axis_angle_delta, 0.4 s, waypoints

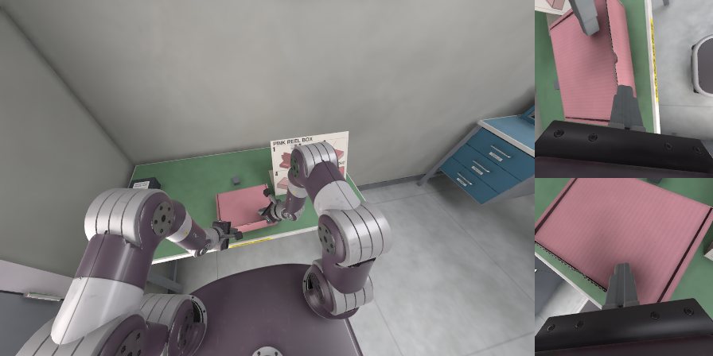R 419 -75 95, 48 44 -76, 68 -73 0, 0. L 342 57 124, 43 -39 -81, -79 26 -55, 0. Base. Head -12 50. Camera 17 -16 824, 63 -13 -77, -21 -98 0

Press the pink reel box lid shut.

right position: -0.1 0.0 0.0; rotation: -0.33 0.45 -0.83 0.5
left position: 0.3 0.3 0.0
base: -0.1 0.0 0.0
head: 0.1 0.0
